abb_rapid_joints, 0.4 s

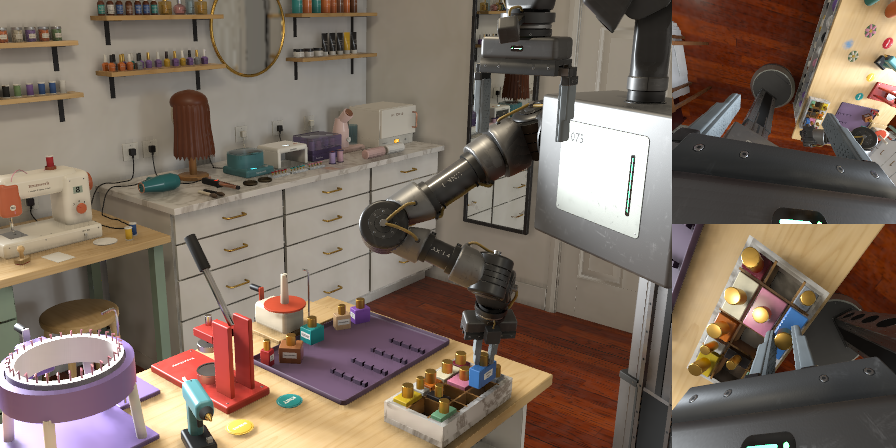R joints 64 10 -145 135 -75 -47 150, 161 -285 129, -8 -25 -97, -96 29 0, 21. L joints 161 16 -122 105 -65 63 -160, 401 148 724, 0 0 -100, 45 -89 0, 110. Torso joints 914. Base. Camera 981 989 881, -33 -90 -28, -94 35 -1
T_ROB_R: MoveAbsJ [64.1,10.3,-145.3,135.1,-75.5,-46.8,150.5], vmax, fine, tool0;
T_ROB_R: g_MoveTo 20.9;
T_ROB_L: MoveAbsJ [161.0,15.8,-122.3,105.0,-65.1,63.0,-159.8], vmax, fine, tool0;
T_ROB_L: g_MoveTo 110.0;
Set_torso [914.5];
Set_base [0.0,0.0,0.0];

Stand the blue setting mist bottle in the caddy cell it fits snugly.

T_ROB_R: MoveAbsJ [63.5,11.4,-144.6,133.5,-74.4,-46.6,148.7], vmax, fine, tool0;
T_ROB_R: g_MoveTo 0.0;
T_ROB_L: MoveAbsJ [161.0,15.7,-122.4,104.9,-65.1,63.0,-159.9], vmax, fine, tool0;
Set_base [0.1,-0.1,0.0];
